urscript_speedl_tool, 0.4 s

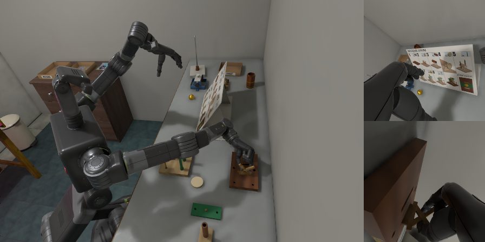R 190 869 628, -18 40 -90, 98 -3 -20, 6, tips 12 32 123, 15 61 126, 7 45 63, -10 43 56, -22 42 51. L -117 503 946, 0 100 0, -85 0 -53, 96, tips 15 12 123, 21 -106 124, 4 -106 125, -13 -107 122, -28 -104 102. Base. Camera 925, -8 66 75, 99 12 0

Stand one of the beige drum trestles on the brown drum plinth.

speedl(in_tool([0.001, 0.000, 0.000, 0.00, 0.00, 0.00]), a=5) # right
rq_move(255) # right
set_thumb([0.000, -0.010, 0.003]) # right
set_index([0.000, 0.006, 0.003]) # right
set_middle([0.000, 0.000, 0.000]) # right
set_ring([0.000, 0.000, 0.000]) # right
set_little([0.000, 0.000, 0.000]) # right
speedl(in_tool([0.000, -0.001, 0.000, 0.00, 0.00, 0.00]), a=5) # left
rq_move(0) # left
set_thumb([0.000, 0.000, 0.000]) # left
set_index([0.000, 0.000, 0.000]) # left
set_middle([0.000, 0.000, 0.000]) # left
set_ring([0.000, 0.000, 0.000]) # left
set_little([0.000, 0.000, 0.000]) # left
set_base([0.000, 0.000, 0.000])
